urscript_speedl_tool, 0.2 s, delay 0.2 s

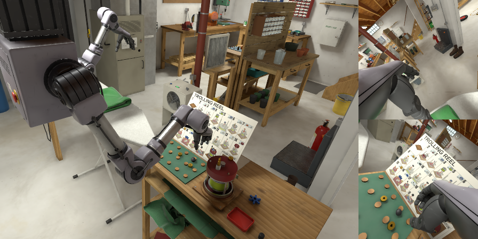R 140 675 915, 0 100 0, 40 0 92, 30, tips 15 24 124, 22 69 125, 5 69 125, -11 40 66, -27 38 59. L -309 390 1479, 0 100 0, -73 0 -68, 96, tips 15 12 123, 26 -105 124, 5 -106 125, -16 -106 122, -40 -102 103. Base. Camera 805, 4 51 86, 100 -7 0

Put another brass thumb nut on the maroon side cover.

speedl(in_tool([0.068, 0.036, 0.040, 0.00, 0.00, -0.66]), a=5) # right
rq_move(176) # right
set_thumb([0.000, 0.000, 0.000]) # right
set_index([0.000, 0.000, 0.000]) # right
set_middle([0.000, 0.000, 0.000]) # right
set_ring([0.000, 0.000, 0.000]) # right
set_little([0.000, 0.000, 0.000]) # right
speedl(in_tool([0.000, 0.000, 0.000, 0.00, 0.00, 0.00]), a=5) # left
rq_move(0) # left
set_thumb([0.000, 0.000, 0.000]) # left
set_index([0.000, 0.000, 0.000]) # left
set_middle([0.000, 0.000, 0.000]) # left
set_ring([0.000, 0.000, 0.000]) # left
set_little([0.000, 0.000, 0.000]) # left
set_base([0.000, 0.000, 0.00])
